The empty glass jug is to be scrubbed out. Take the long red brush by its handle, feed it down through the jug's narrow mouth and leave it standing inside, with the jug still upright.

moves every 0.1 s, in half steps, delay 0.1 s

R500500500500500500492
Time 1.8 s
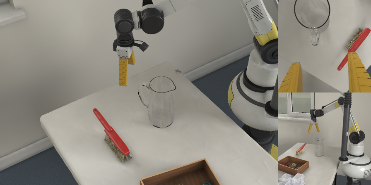C544 R478795585500600500477500403111e580693598

R491502496500504498500
R480502490499510496485
R462510485498520492500
R447518480496528489485
R438528477493532487500
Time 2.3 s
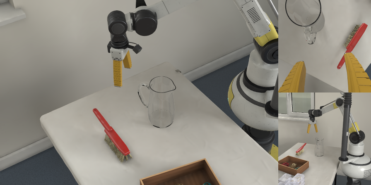C544 R472796583504600499467500406092e575697598

R440534477493532487492
R445538478493532487500
R447542478491534487492
R449548479492534489500
R453550481490532490494
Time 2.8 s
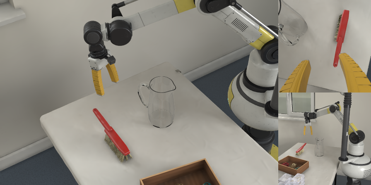C544 R456806577515598489440501420074e554714596

R457554480490532490500
R464558483488532492500
R472560483488532492500
R479562486488530492500
R487552488491520496500
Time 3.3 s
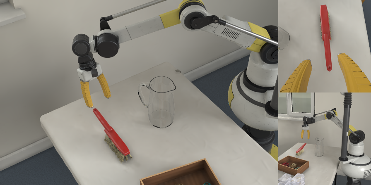C544 R446822573519595475419501442069e542732597

R496538493
R499522496
R500512498
hold
hold
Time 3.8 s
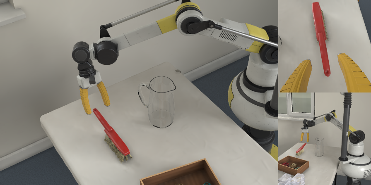C544 R445829571518594471415500447069e539738598

R500502500500500500492
R502520498
R505538493500502500485
R504548491
R505546493500500500478
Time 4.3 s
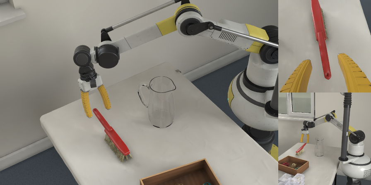C544 R446835570518594471415500447063e538739597

R503536495
R504524497
hold
hold
R500500500500500500460
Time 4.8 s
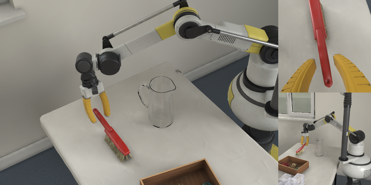C544 R447842569518594471415500447048e537742597

R500500500500500500460
R500500500500500500466
hold
R500502498
hold
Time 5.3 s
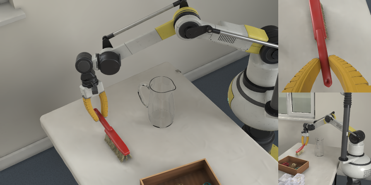C544 R447842569518594470415500447020e537742597

hold
hold
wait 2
R503488495
R506470491
R513444481
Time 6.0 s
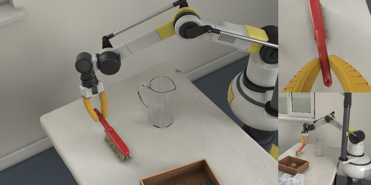C544 R447841569518594471415500447020e537742597

R519424472
R525418462
R530418455
R533426449
R536430444
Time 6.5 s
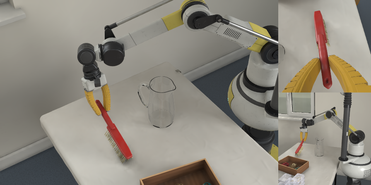C544 R452822561518594471415500447020e544728593

R541438439
R543442437
R540444443
R537438450
R532428465502500502500
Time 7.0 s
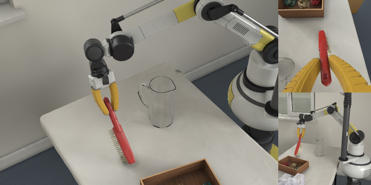C544 R462805544518594472415500447020e554716587

R527418480507500503500
R527406495509500504500
R531400504512500508500
R535398513514500509500
R536400519514500511500
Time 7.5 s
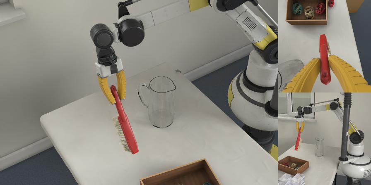C544 R470783540513597479415500447020e566704586

R540404525516500511500
R544408528519500513500
R547412533519500513500
R550414539519500513500
R556418546520500510500
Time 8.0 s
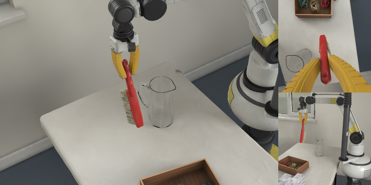C544 R481757546502600496415499447020e584692589

R561428549520500510500
R565436552518500511500
R572444557516500509500
R577458562516500507500
R573476561513500506500
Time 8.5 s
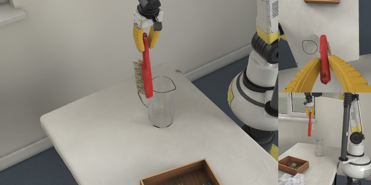C544 R499738560490599514415499447020e606684596

R563490553509500504500
R551500541507500503500
R534506528
R522506516
R510504508
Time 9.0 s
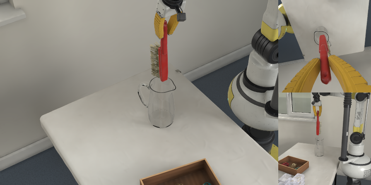C544 R515735572486597522415499447020e625682604

hold
hold
hold
R503510495507500505500
R505526493512500508500
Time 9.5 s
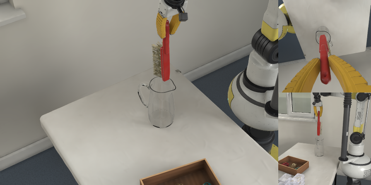C544 R516736573486597522415500447020e626682605

R505544493509500504500
R503554495504500501500
R500558500
R502556498
R500562500
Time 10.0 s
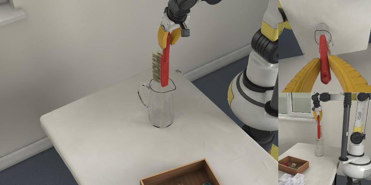C544 R517748572483594529415501447020e626682605

R500572500
R500584500
R500588498
R500592498
R502592498
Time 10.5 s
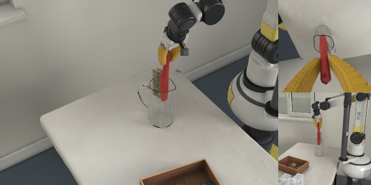C544 R516769572483594529415501447020e623682603

R502590500
R500586500
R500572500
R500552500
R502532500
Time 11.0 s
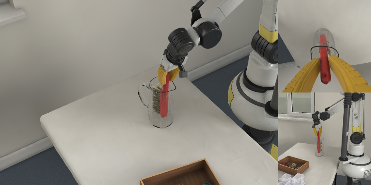C544 R516794572483594529415501447020e612683597

R500520500
R500508500
hold
hold
R500500500500500500539
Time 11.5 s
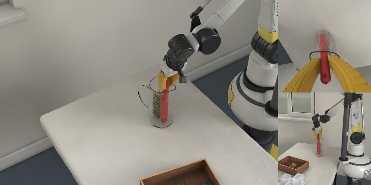C544 R517798572483594528415501447020e610684597

hold
hold
hold
hold
hold
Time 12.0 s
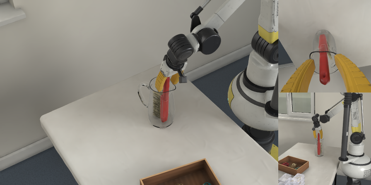C544 R517798572483594528415501447056e610684597

R500498498500500500510
R502486498
R503472495500500500511
R505450493
R506430491500500500511
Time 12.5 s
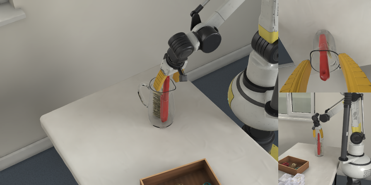C544 R517795572483594528415501447077e612683597

R508418488
R508414488500500500512
R508418488
R508422490500500500511
R507442493
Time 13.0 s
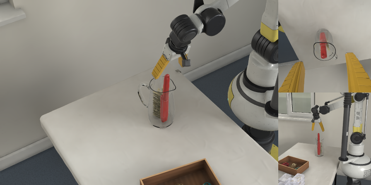C544 R519774569483595528415501447100e622682602

R503462495
R502484498
hold
R500500500
hold
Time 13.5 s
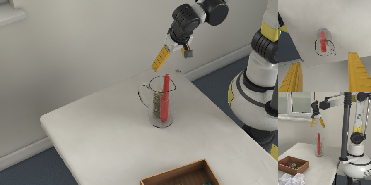C544 R520765567483595528415500447111e624682604

hold
hold
hold
hold
hold
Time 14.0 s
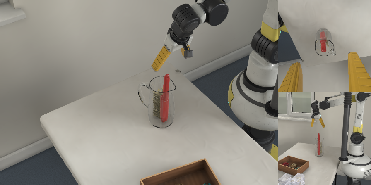C544 R520765567483594528415501447111e624682604

hold
hold
hold
hold
hold
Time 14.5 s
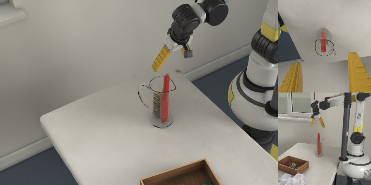C544 R520765567483594528415501447111e624682604

done
